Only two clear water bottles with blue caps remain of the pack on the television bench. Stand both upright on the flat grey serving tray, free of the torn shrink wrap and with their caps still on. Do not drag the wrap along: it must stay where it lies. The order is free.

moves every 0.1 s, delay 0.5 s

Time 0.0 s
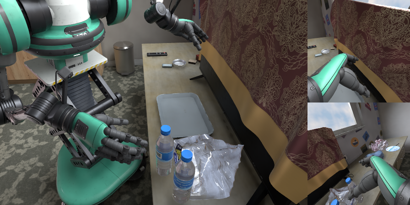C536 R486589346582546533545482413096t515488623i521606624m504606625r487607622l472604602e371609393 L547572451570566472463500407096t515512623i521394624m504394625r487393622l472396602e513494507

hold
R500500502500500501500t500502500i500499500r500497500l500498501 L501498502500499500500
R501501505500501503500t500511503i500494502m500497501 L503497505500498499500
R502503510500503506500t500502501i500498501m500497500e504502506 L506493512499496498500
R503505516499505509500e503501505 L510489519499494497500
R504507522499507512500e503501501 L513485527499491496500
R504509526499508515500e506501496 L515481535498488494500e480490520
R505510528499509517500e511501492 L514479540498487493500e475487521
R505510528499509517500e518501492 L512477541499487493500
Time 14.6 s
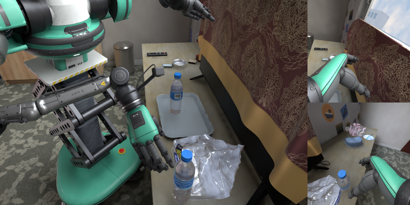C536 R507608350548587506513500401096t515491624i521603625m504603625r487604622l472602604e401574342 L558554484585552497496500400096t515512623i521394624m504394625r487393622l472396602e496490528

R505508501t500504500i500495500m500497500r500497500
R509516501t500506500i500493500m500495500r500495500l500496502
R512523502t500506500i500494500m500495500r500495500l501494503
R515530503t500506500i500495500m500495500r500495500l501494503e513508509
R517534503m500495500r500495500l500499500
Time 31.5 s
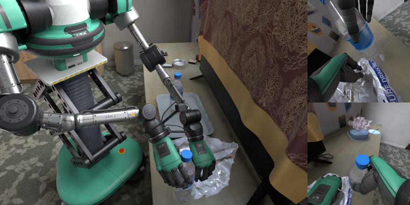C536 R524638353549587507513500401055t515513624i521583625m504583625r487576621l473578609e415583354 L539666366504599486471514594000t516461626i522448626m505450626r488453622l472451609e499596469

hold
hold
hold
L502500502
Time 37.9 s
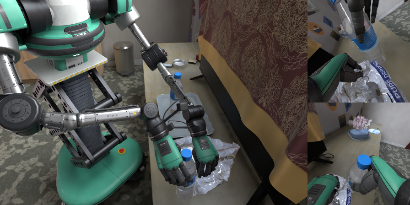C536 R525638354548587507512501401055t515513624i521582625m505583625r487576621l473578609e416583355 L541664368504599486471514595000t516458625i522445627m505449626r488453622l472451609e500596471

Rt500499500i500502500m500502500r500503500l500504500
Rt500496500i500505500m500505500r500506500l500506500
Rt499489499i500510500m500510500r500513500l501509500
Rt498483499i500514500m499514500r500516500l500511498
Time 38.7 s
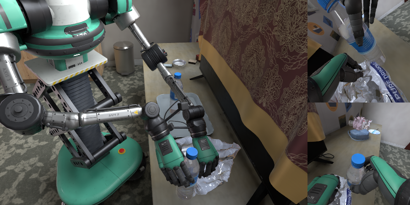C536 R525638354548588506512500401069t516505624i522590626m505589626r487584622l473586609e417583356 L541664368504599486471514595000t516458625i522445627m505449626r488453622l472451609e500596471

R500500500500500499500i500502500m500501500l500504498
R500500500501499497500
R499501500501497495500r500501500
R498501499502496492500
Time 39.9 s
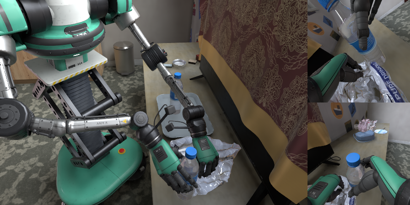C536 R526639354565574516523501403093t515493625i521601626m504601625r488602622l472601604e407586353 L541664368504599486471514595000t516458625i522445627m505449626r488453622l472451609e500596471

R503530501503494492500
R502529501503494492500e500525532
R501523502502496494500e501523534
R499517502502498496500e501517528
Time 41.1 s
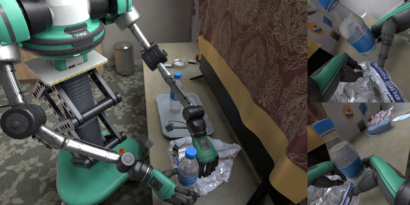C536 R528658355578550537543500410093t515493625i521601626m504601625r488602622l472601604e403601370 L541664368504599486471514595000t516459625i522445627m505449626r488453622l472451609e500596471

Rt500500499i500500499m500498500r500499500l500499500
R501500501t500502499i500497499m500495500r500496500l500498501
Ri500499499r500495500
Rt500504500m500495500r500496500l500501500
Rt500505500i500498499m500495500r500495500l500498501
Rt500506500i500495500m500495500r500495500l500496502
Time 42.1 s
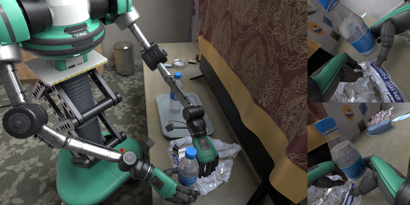C536 R529658356578550537542500409081t515499624i521598625m504593625r488594622l472598606e404601371 L541664368504599486471514595000t516459625i522445627m505449626r488453622l472451609e500596471

Rt500504500i500495500m500495500r499500500l500496501
Rt500504500i500495500m500495500r500501500l500496500
Rt500504500i500495500m500501500l500499499
Rt500504500i500495500m500501500r500501500
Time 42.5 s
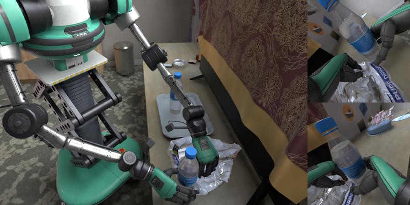C536 R529658356578550537542500409068t515506624i521591625m504587625r488588622l472593608e404601371 L541664368504599486471514595000t516458625i522445627m505449626r488453622l472451609e500596471

Rt500499500i500495500
Rt500502500i500499500m500499500l499502498
Rt501518498i500491499m500494499r500498500l499497498
Rt502534492i500483497m500490498r500496500
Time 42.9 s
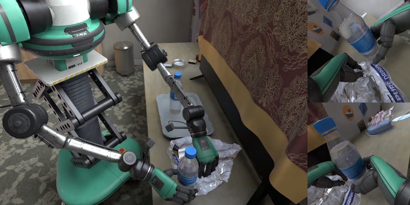C536 R529658356578550537542500409058t515511624i521584625m504583626r487587622l473584611e404601371 L541664368504599486471514595000t516458625i522445627m505449626r488453622l472451609e500596471

Rt503540488i500478496m500488497r500495500
Rm500488498r500494500 L500499501
R499500498t503539488i499476496m500485498l500497500 L502499502
R498500497t502538488e498502503 L503500504
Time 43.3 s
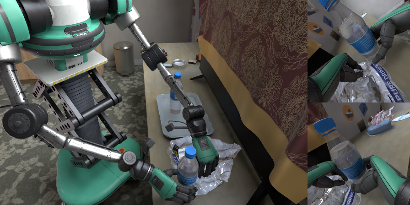C536 R529658356578550537542500409056t515512624i521582625m504584625r487587622l473583610e404601371 L541664368504599486471514595000t516458625i522445627m505449626r488453622l472451609e500596471

R497500497i499475495m501485497r501494499e497502504 L504500504
R496501497t501539487i499476495e497502503 L504500504
R496501497 L505499504
R496501497 L505500505
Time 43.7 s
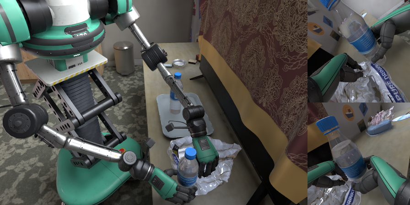C536 R529658356578550537543500409050t516517624i521581625m504584625r487586622l473580609e404601371 L541664368504599486471514595000t516458625i522445627m505449626r488453622l472451609e500596471

R496502497 L505500505
R496502496 L505500505
L505500506
L506500506
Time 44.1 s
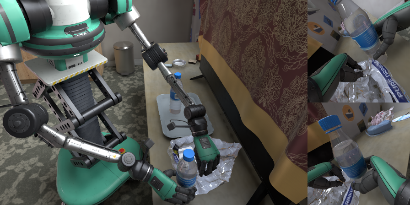C536 R528658355578550537543500410050t517516624i521580625m504583625r488585621l473577609e403601372 L543664370504599486471514595000t516458625i522445627m505449626r488453622l472451609e501595472

Rt499539487r500494500 L506500507
L507500507
hold
hold
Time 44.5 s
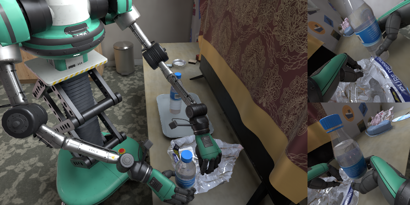C536 R527658354578550537543500410050t518516624i521580625m504583625r488584621l473577609e403601372 L545664371504599486471514595000t517458625i522445627m505449626r488453622l472451609e501595473

hold
hold
Rt498540487
hold
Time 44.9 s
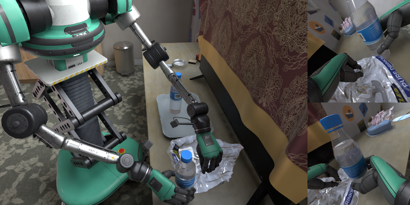C536 R527658355578549538543500410050t518516624i521580625m505583625r488584621l473577609e403601372 L546664372503599486471515595000t517458625i522445627m505449626r488453622l472451609e502595474

hold
R496502495 L504501504
R495502494 L505501505
R494503493
R493503492 L505501506
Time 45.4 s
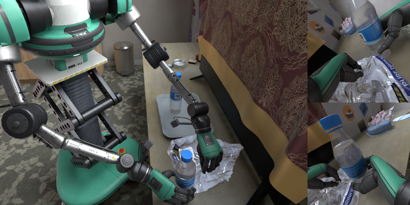C536 R527658355578550538543500410050t517516624i521580625m505583625r487584622l473577609e403601372 L546664373503599486471515594000t517458625i522445627m505449626r488453622l472451609e502595474

R492503491 L505501506
R492503491 L506501506
R492504490 Li496531485
R492504490
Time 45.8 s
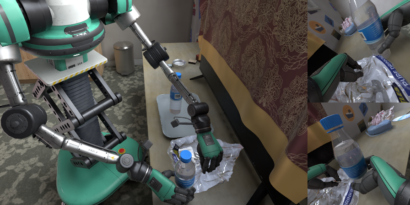C536 R527657355578549538544500410050t517516624i521580625m505583625r487584622l473577609e402601371 L546664373503599486471515594000t517458625i522445627m505449627r488453622l472451609e502595474

R492504490t496540487r501495499
R492505490
R492505490
hold
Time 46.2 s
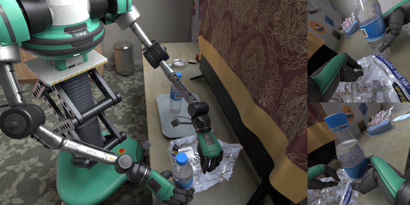C536 R526657354578549539544500410050t518516624i522580625m505583625r487583622l473577609e401601371 L546663373503599485471515594000t518456624i522443627m505449627r488453622l472451609e502595474

Rt501541487i499478496m499487497r500495500
Lt502462477
hold
hold
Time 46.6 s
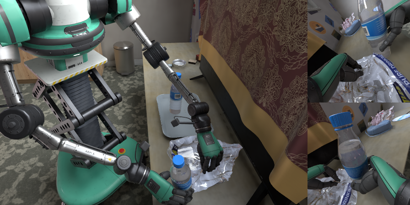C536 R525657353578549539544500410050t518516624i522579625m505582625r488582621l473577609e401601370 L546663373503599485471515594000t518456624i523443628m505449627r488453622l472451609e502595474

Rt496540487m500487497r500495499
hold
hold
Rt493540487r501495500
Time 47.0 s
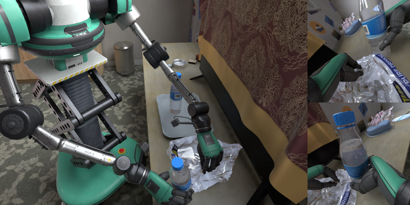C536 R525657352578549538544500410050t522516624i522580625m504582625r488581622l473577609e401601370 L546663373503599485471515594000t518456624i523443628m505449627r488453622l472451609e502595474

hold
hold
L505499504
R495505495t492540487m501487497 L505498504
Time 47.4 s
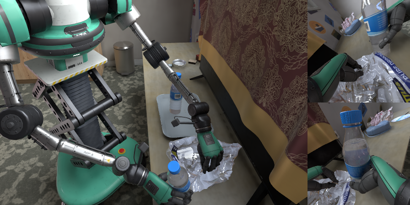C536 R525657352579549538543500410050t523516624i522579625m504582625r488580622l473577609e400601370 L546664373503599486471515595000t518456624i523443628m505449627r488453622l472451609e502595474

R494505494 L505497504
R494505493 L505497504
R494505493t491540486 L505497505
R494505493 L506497505
R494505492t490540486 L506496505
R493505492 L507496505
R493505492 L507496505
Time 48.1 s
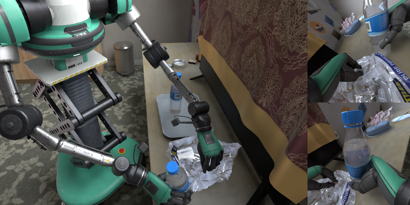C536 R524657352579548538544500410050t523516624i523579625m505582626r488580622l473577609e400601370 L546663373503599486471515595000t518456624i523443628m505449627r488453622l472451609e502595475

R493505491t489541486m500488497r501495499 L507496505
hold
hold
hold
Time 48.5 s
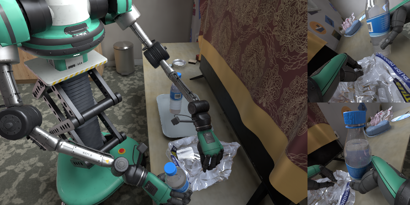C536 R524657351579548539544501410050t522515624i523578625m505582626r488579622l473577609e399601370 L546661373503599486471515595000t519455624i523443628m505450626r488453622l472451609e503595475

R495505493496502504500 L508500506
R496505493495502506500 L509502507
R498504494493501507500t488542486i498480496 L509502507
R499504494492501509500 L509502506
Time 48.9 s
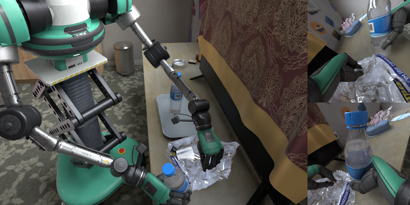C536 R523657351579547539544501410050t521515624i523578625m505581626r488579622l473577609e399601370 L546661373503599486471515595000t519455624i523443628m505450626r488453622l472451609e503595476

R499504495492501510500 L509502507
R498505494491502511500 L509502506
R498505494491501511500e509485483 L509503507
R498505494491501511500e510485485 L509502507
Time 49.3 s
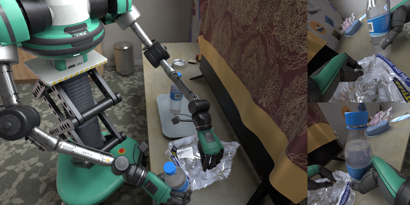C536 R524657352577551537543500410050t521515624i523578625m505581626r488579622l473577609e400600367 L546662374503599486471514595000t519455624i523443628m505450626r488453622l472451609e503595476

R498505494491501510500e510487489 L509502507
R498504494491501510500 L509502507
R498504494491501511500 L509502507
R498504494491501511500 L510502508
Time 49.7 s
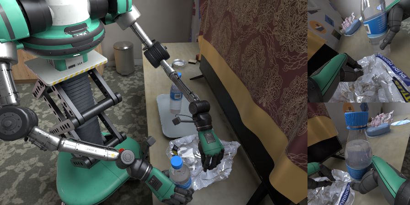C536 R526657353571562533543498410050t520515624i523578625m506582626r488579622l473577609e404595361 L547663375503599486471514595000t519455624i523443628m505450626r488453622l472451609e503595475

R497504493492501509500t488542486 L510502508
R496504492493502508500 L510502508
R494503491494502506500t499542487i497479496m499488497r499495499
hold
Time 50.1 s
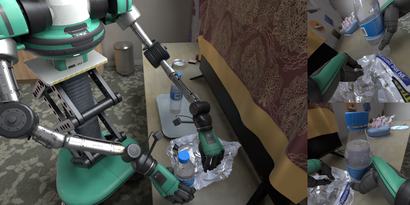C536 R528658355564571528544496410050t520515624i523578625m506582626r488579622l473577609e409591358 L548665375503599486471514595000t519455624i523443628m505450626r488453622l472451609e503595475

L508499506501499498500
hold
Rt492541486i498479495r500496500 L507499506
hold
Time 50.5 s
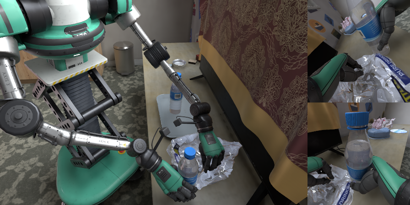C536 R529658355559577524544494410050t521515624i523578625m506582626r488579622l473577609e412589359 L548666376503599486471515595000t519455624i523442628m505450626r488453622l472451609e503594475

Rt491541486r501496500
R493503491
Rt490542487 L508499507
R494504491 L509499508
R494505491t489542487 L510499509
R493505491497498503500
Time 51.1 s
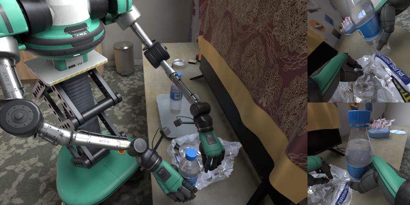C536 R529659355559577524544493410050t526515624i523578625m505580625r488576621l473577609e412589359 L549666376503599486471515595000t519455624i523442628m505450626r488453622l472451609e503594475

R493505490497492503500t494542487r500495499 L510500509
R493505489497488504500 L511500509
R493505488497485504500
R493505489497486503500 L511499508
R492504489497490503500 L511499509
R492504489
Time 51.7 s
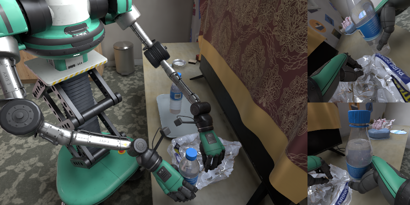C536 R529659355559577525547493412050t527515624i523578625m505580625r488576621l473577609e412589358 L549666376503599485471515595000t519455624i523442628m505450626r488453622l472451609e503594475

R492504489497502503500 L511499508
R492504490497508504500
R492504491496513504500e495505502
R492505491496517504500e496508505
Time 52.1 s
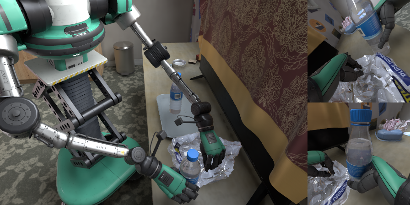C536 R529659356553577536564493423049t531516624i523579625m505580625r488574621l473577609e413585355 L550666377503599486471515595000t519455624i523442628m505450626r488453622l472451609e503594476

R491504491497519504500e497509508
R491504491497520504500e500509511
R491504491497521504500e503509513 Lt502463477
R491504491497520504500e505508513
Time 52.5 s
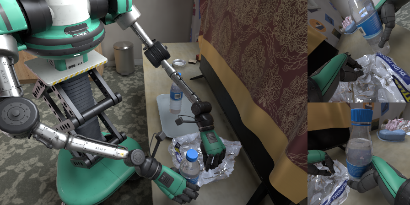C536 R529659356554577534560493420049t531516624i524579625m505580625r488574621l473577609e412587356 L550666377503599485471515595000t519455624i523442628m505450626r488453622l472451609e503594476

R492504492497518504500e506506512
R492504491497514504500e506503509
hold
R492504489497501504500
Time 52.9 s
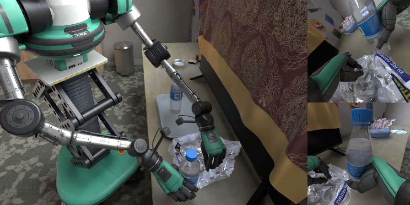C536 R529659355561577520538494408049t531515624i524579625m505580625r488574621l473577609e413591362 L551666377503599485471515595000t519455624i523442628m505450626r488453622l472451609e503594476

R492504489497494504500
R491504488497489503500
R491504488497487503500r500499500
R492504488497488503500
